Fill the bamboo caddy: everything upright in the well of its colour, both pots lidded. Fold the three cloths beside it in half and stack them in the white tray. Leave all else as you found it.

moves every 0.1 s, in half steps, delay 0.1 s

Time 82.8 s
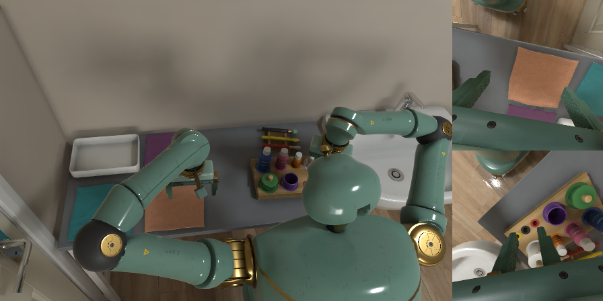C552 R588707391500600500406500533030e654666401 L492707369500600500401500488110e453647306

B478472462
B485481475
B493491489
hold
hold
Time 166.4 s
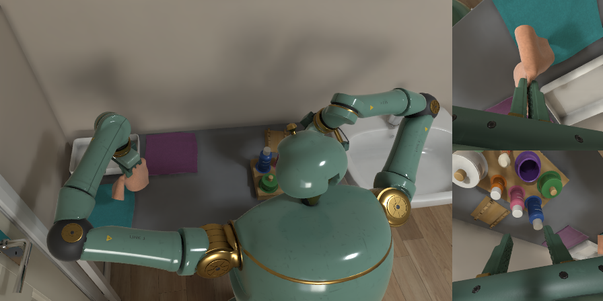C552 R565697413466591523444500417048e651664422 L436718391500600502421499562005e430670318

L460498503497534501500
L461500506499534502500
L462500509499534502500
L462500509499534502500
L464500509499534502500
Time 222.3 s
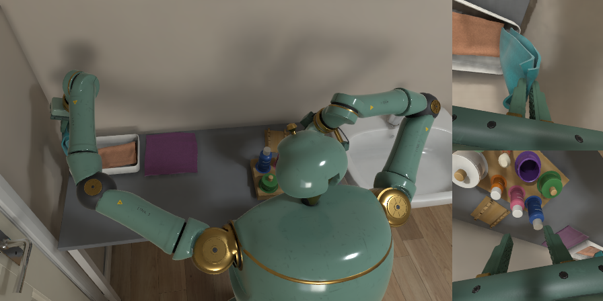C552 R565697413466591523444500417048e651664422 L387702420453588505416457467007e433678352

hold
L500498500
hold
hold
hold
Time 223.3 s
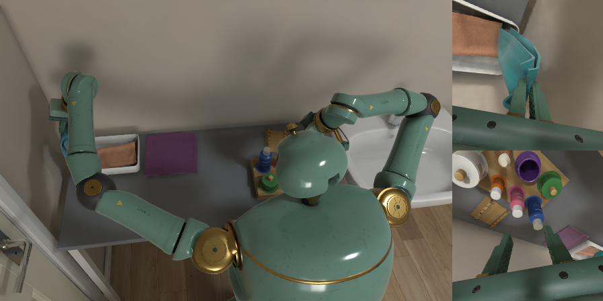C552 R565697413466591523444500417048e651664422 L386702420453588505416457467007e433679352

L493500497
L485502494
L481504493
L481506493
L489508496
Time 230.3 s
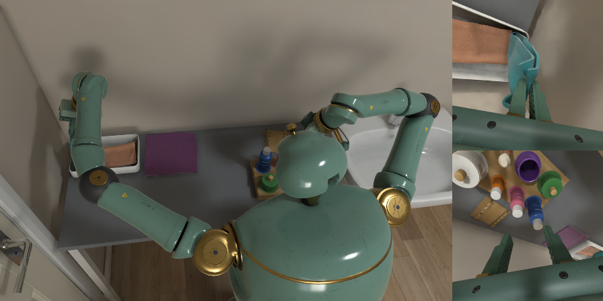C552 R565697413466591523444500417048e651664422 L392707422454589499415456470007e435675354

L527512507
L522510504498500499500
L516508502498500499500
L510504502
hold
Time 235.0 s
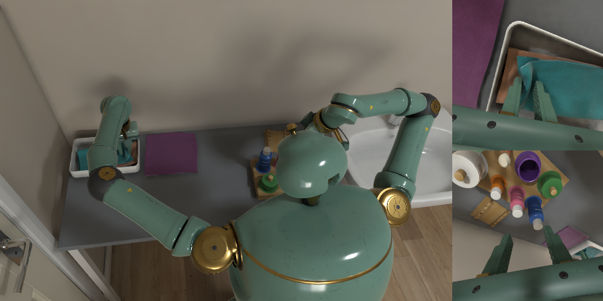C552 R565697413466591523444500417048e651664422 L424742432496600499404496473019e435684360

L501470498
L503466499500500500503
L509466499500502500500
L515466500
L525470501499504502500
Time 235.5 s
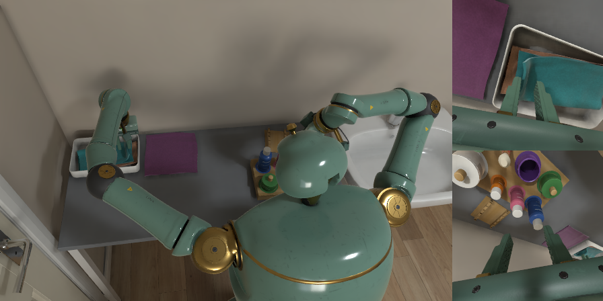C552 R565697413466591523444500417048e651664422 L425734432496600499404496474022e436680360

L532472502499504502500
L522482500
L509494499500502500503
L501500498
hold
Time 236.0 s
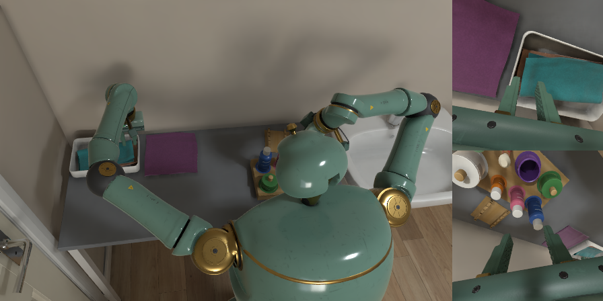C552 R565697413466591523444500417048e651664422 L430730432495600499403495476025e437677360

hold
hold
L510500502e500504500
L523500503e500504504
L535502503499502502500
L547502506499504502504
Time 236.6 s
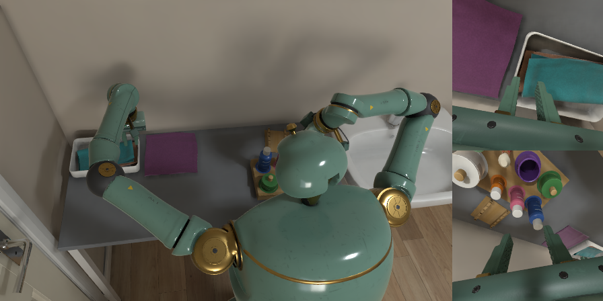C552 R565697413466591523444500417048e651664422 L432730432495600499403495476025e437677360

L559504509499506502500
L567504510500506500500
L570504508500506500500e511494515
L572504509501506503505e512496518
L572506509501506503500e516498526
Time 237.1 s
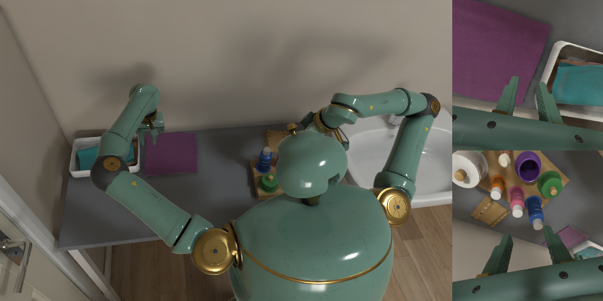C552 R565697413466591523444500417048e651664422 L448731434494600499402494481029e439675363

L572506509499506502500
L572506509500506500500
L572508509500506500500
L568514508
L566520507500502500503e522506530
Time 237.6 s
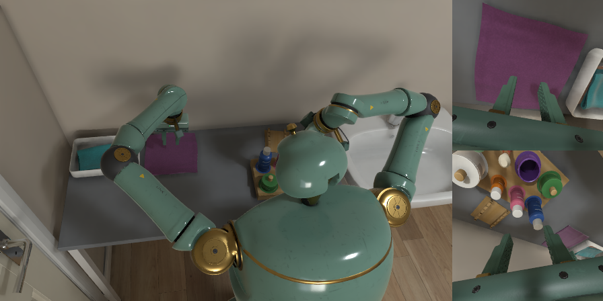C552 R565697413466591523444500417048e651664422 L467733437491600499401491486034e445673370

L562524507e522514532
L555526507499500502500e513542531
L543522506e503564525
L529522503e497578518
L514522501e497570512
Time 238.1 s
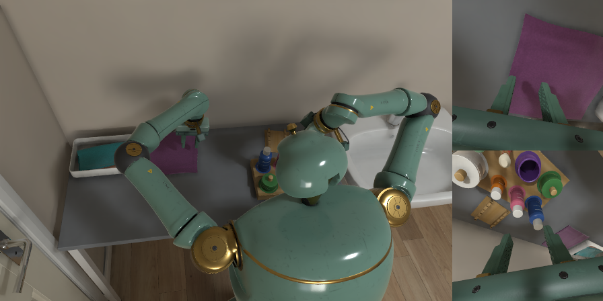C552 R565697413466591523444500417048e651664422 L482740439490600498401490487037e449681378

L506522500e497552503
L503522499
L503520497502500501500
L503512499
hold
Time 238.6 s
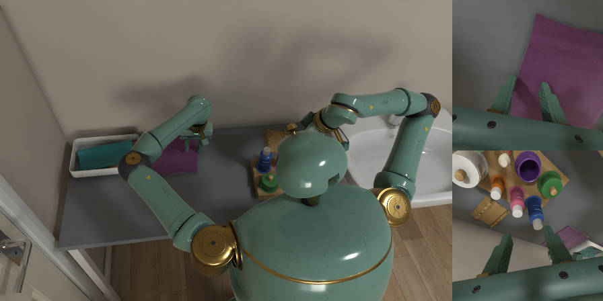C552 R565697413466591523444500417048e651664422 L484746439490600499401490487037e449692379

hold
hold
L503502499501500498500
L504504500500500496500
L504506500
L503506499501500498500
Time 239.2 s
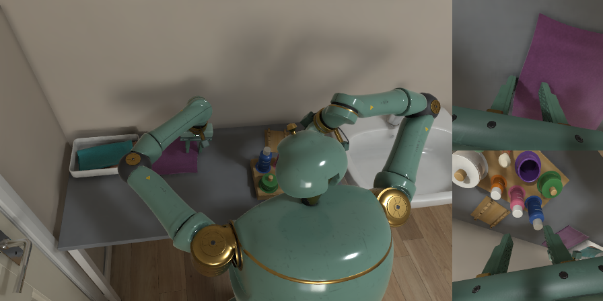C552 R565697413466591523444500417048e651664422 L485747439492600499401492487037e448693379

L503506499
L501506498
L500504500
hold
hold
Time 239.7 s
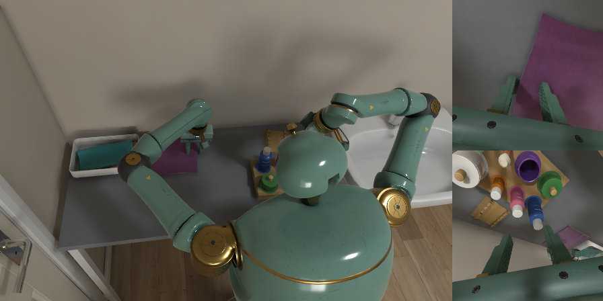C552 R565697413466591523444500417048e651664422 L485749439492600499401492487037e448693379

L498502499500500500496e500492500
L496502499500500500492e499488497
L494502498e499490497
L494502498500500500495e500490500
Le497492497
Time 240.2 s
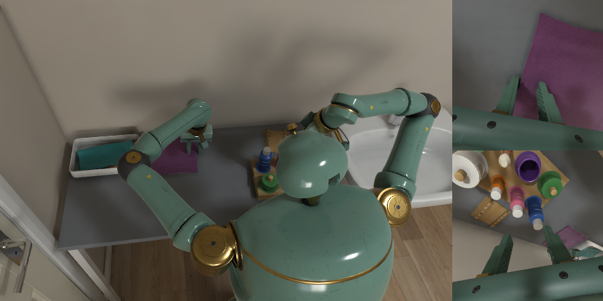C552 R565697413466591523444500417048e651664422 L485749439493600499401492487028e448691379

L494502498500500500497
Le499488497
L494502498500500500496
L492502499e499488497
L494502498500500500496e499488497
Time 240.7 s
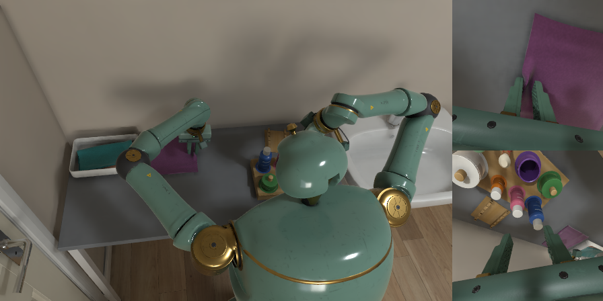C552 R565697413466591523444500417048e651664422 L484749439492600499401492486016e448688379

L493502497e498488495
L494502498500500500496e501488498
L492502499e501488498
L493504497e499494497
Le497498497
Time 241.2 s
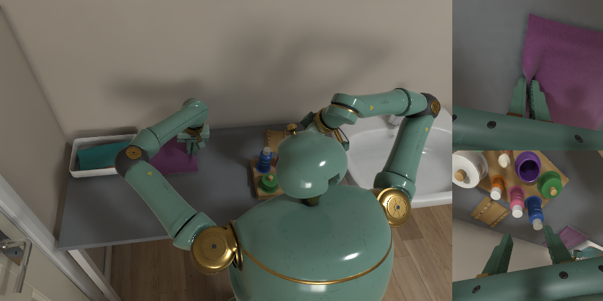C552 R565697413466591523444500417048e651664422 L482749439492600500401492486006e448684378

L496502499
hold
L498502499500500500495
hold
hold
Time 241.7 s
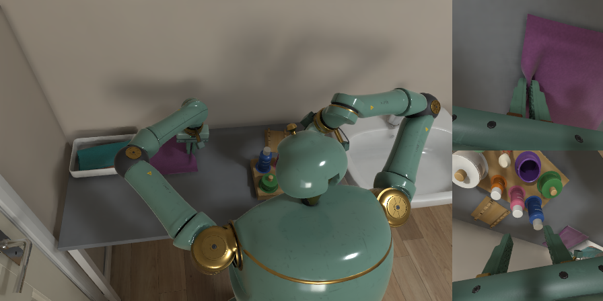C552 R565697413466591523444500417048e651664422 L482748439493600500401493486004e448684378

hold
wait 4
L494494498500502496500
L491484496501502492500
L486474497501500486500
L484468496503500482500e481484473
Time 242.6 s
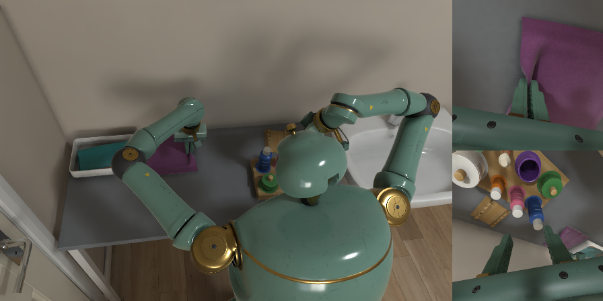C552 R565697413466591523444500417048e651664422 L480747439497600500401497487004e447684376

L480470496503500477500e478490470
L474474496503500477500e476500469
L470480494503500477500
L470480494503500477500
L468484494503500477500e481500471
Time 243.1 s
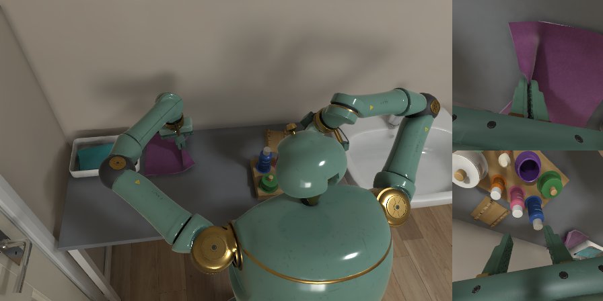C552 R565697413466591523444500417048e651664422 L474740438517599503402517487004e441683369

L466488493504498478500
L464492492504498478500
L462496491502500479500
L462498493501500481500
L462502493501500486500
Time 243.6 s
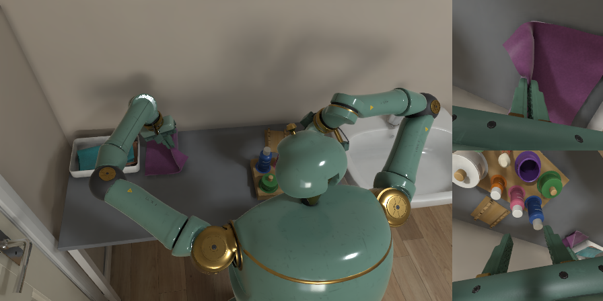C552 R565697413466591523444500417048e651664422 L464737436536593505408536488004e436685361

L460506493503500488500
L460508493502500490500e495504491
L462512493500500489500
L464514494502500490500
L464518492500500494500
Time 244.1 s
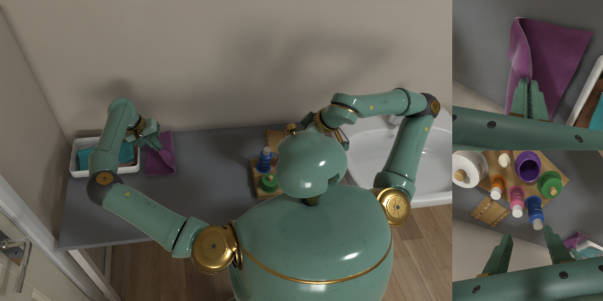C552 R565697413466591523444500417048e651664422 L454739435546589506412546488004e434687359

L466518493500500496500
L474516494
L483512495
L489506496
hold
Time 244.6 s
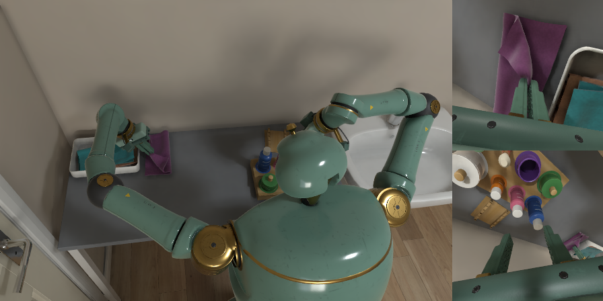C552 R565697413466591523444500417048e651664422 L447744434548587507413549488004e434690359

hold
L502498501501500498500
hold
hold
L504496500500500500510
L507494499500500500518
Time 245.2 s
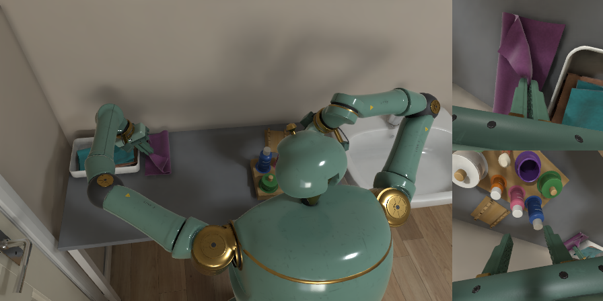C552 R565697413466591523444500417048e651664422 L446744434549587507414549489004e434690359

L509492499
L506492500
L501488498
L495484496499502502500
L490482494499504502500
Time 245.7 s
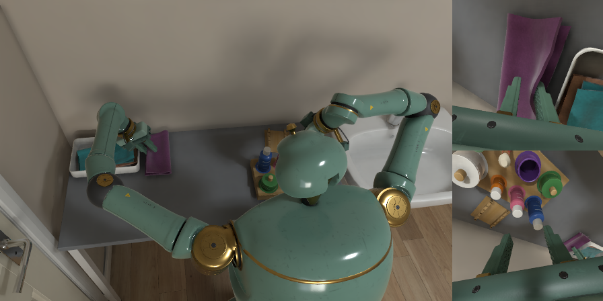C552 R565697413466591523444500417048e651664422 L448742434549587507414549488022e434689359

L487480495501504503500
L486478492500506504500
L486476492500508506500
L488478491499508508500
L488478491499510508500
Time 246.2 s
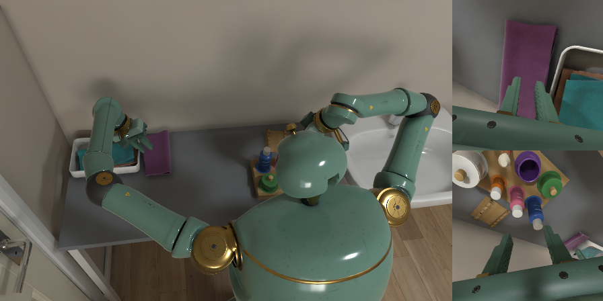C552 R565697413466591523444500417048e651664422 L444737433546589505411546493022e434687359

L488480491499510508500
L491484494500508506500
L497490497
L499496497
L501500498499500502500
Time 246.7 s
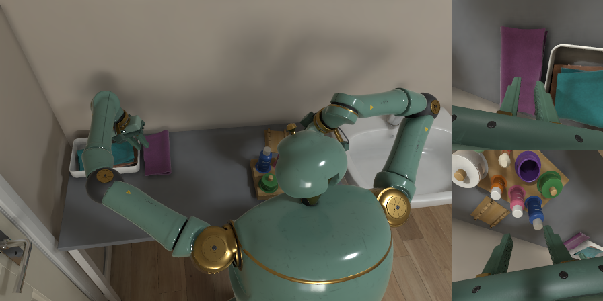C552 R565697413466591523444500417048e651664422 L442732431541591501409541499022e435684359

L501500498
hold
hold
L501498496502504501500
L505500493503510503500
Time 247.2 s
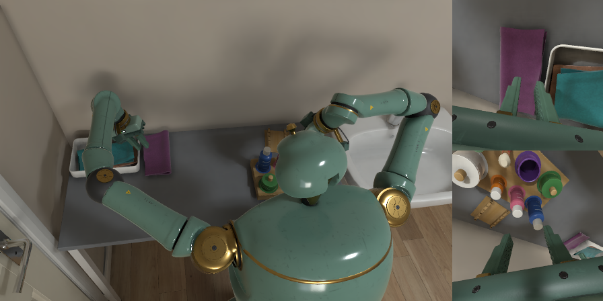C552 R565697413466591523444500417048e651664422 L442733431540592501408540499022e435684359

L508500490501516507500
L509500488503522510503
L510500487504526512500
L512500486504528512500e497500492
L513500484506530513500e494504493
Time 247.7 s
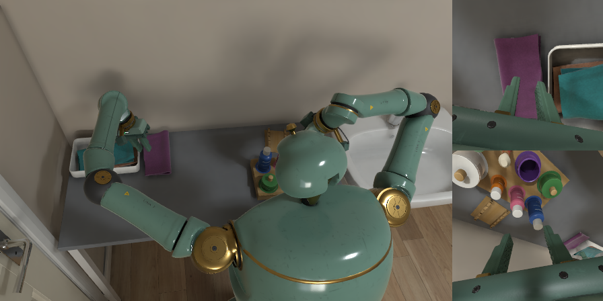C552 R565697413466591523444500417048e651664422 L444733428532595497407532517025e434683358

L513500484505532515503
L513500484505532515500
L512498486504530512500
L512498486504530512500
L512500486505530515503
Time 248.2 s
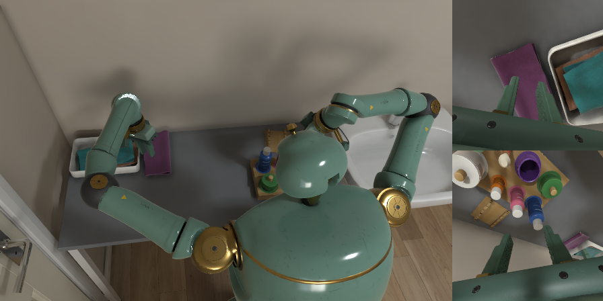C552 R565697413466591523444500417048e651664422 L447733424518598494413519545028e433683355

L512502486506532513500e497490490
L512502487504532510500e498488488
L510506487505532509500e496494488
L510510487508532507500
L510512487509532506500
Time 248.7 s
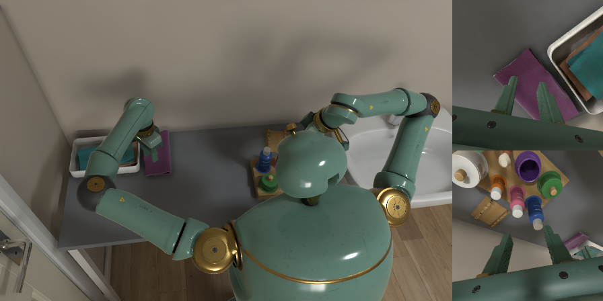C552 R565697413466591523444500417048e651664422 L450735421506600496428507569031e432681352

L509512488509532504503e494498483
L509512488507532505500e494502483
L509512488509532506500e494502483
L509512488509532504500
L509512488509532504500
